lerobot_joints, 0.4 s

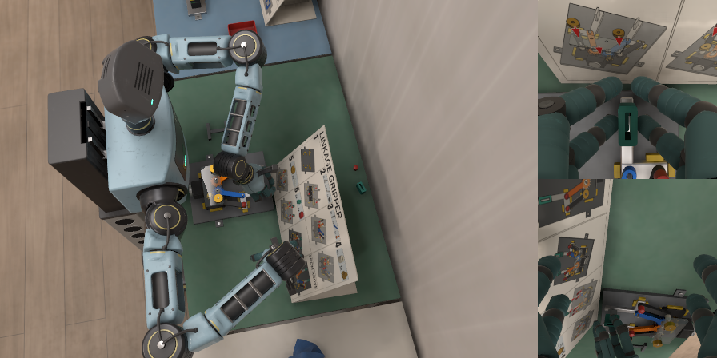R joints 73 100 -68 130 -71 86 21, 322 -323 146, -4 26 -96, -99 -17 0, 103, tips 19 -60 131, 19 59 131, -19 60 131, -19 -60 131. L joints 100 -6 -107 112 -111 81 30, 335 -91 61, 42 -1 -91, -3 -100 0, 6, tips 19 11 130, 19 -12 130, -19 -14 131, -19 15 131. Torso joints 662. Base. Camera 275 -578 1371, 5 36 -93, 98 -18 -2
{"right_j1.pos": 72.9, "right_j2.pos": 99.5, "right_j3.pos": -68.0, "right_j4.pos": 130.0, "right_j5.pos": -70.6, "right_j6.pos": 86.4, "right_j7.pos": 21.2, "right_grip.pos": 92, "right_thumb_x.pos": 18.6, "right_thumb_y.pos": -59.8, "right_thumb_z.pos": 131.2, "right_index_x.pos": 18.6, "right_index_y.pos": 59.4, "right_index_z.pos": 130.8, "right_middle_x.pos": -18.6, "right_middle_y.pos": 59.6, "right_middle_z.pos": 130.6, "right_ring_x.pos": -18.6, "right_ring_y.pos": -59.6, "right_ring_z.pos": 131.3, "left_j1.pos": 99.8, "left_j2.pos": -5.6, "left_j3.pos": -107.4, "left_j4.pos": 112.1, "left_j5.pos": -110.6, "left_j6.pos": 81.0, "left_j7.pos": 29.8, "left_grip.pos": 6, "left_thumb_x.pos": 18.9, "left_thumb_y.pos": 10.6, "left_thumb_z.pos": 130.1, "left_index_x.pos": 18.6, "left_index_y.pos": -11.8, "left_index_z.pos": 129.9, "left_middle_x.pos": -18.6, "left_middle_y.pos": -14.1, "left_middle_z.pos": 130.7, "left_ring_x.pos": -18.6, "left_ring_y.pos": 14.9, "left_ring_z.pos": 130.9, "t1.pos": 661.6, "forward.pos": 0.0, "left.pos": 0.0, "turn_left.pos": 0.0}

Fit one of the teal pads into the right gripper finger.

{"right_j1.pos": 72.9, "right_j2.pos": 99.5, "right_j3.pos": -68.0, "right_j4.pos": 130.0, "right_j5.pos": -70.6, "right_j6.pos": 86.4, "right_j7.pos": 21.2, "right_grip.pos": 93, "right_thumb_x.pos": 18.5, "right_thumb_y.pos": -59.7, "right_thumb_z.pos": 131.3, "right_index_x.pos": 18.6, "right_index_y.pos": 60.3, "right_index_z.pos": 131.0, "right_middle_x.pos": -18.6, "right_middle_y.pos": 60.5, "right_middle_z.pos": 130.8, "right_ring_x.pos": -18.6, "right_ring_y.pos": -59.5, "right_ring_z.pos": 131.4, "left_j1.pos": 98.9, "left_j2.pos": -5.9, "left_j3.pos": -108.8, "left_j4.pos": 111.7, "left_j5.pos": -111.9, "left_j6.pos": 80.2, "left_j7.pos": 30.4, "left_grip.pos": 6, "left_thumb_x.pos": 18.9, "left_thumb_y.pos": 11.1, "left_thumb_z.pos": 129.5, "left_index_x.pos": 18.6, "left_index_y.pos": -11.7, "left_index_z.pos": 129.2, "left_middle_x.pos": -18.6, "left_middle_y.pos": -10.4, "left_middle_z.pos": 129.4, "left_ring_x.pos": -18.6, "left_ring_y.pos": 10.5, "left_ring_z.pos": 129.3, "t1.pos": 661.6, "forward.pos": 0.1, "left.pos": 0.0, "turn_left.pos": 0.0}
